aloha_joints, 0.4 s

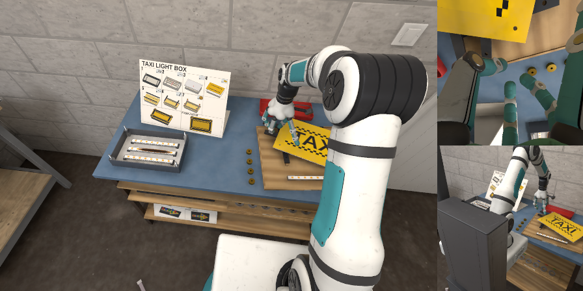R joints -4 33 93 0 53 -112, 634 45 135, 0 0 -100, -44 90 0, 26, tips 0 -20 146, 109 -36 133, 13 18 146, -12 16 146, -111 -36 130. Torso joints 718. Base. Head 8 53. Camera 16 197 796, 59 8 -80, 14 -99 0
[-0.078, 0.582, 1.631, -0.001, 0.928, -1.947, 0.16, 0.000, -0.020, 0.146, 0.109, -0.036, 0.133, 0.013, 0.018, 0.146, -0.012, 0.016, 0.146, -0.111, -0.036, 0.130, 0.718, 0.000, 0.000, 0.000, 0.140, 0.926]

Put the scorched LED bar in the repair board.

[-0.286, 0.545, 1.703, 0.003, 0.892, -1.984, 0.17, 0.000, -0.022, 0.147, 0.113, -0.037, 0.129, 0.013, 0.017, 0.147, -0.013, 0.017, 0.147, -0.112, -0.036, 0.129, 0.718, 0.000, 0.000, 0.000, 0.138, 0.926]
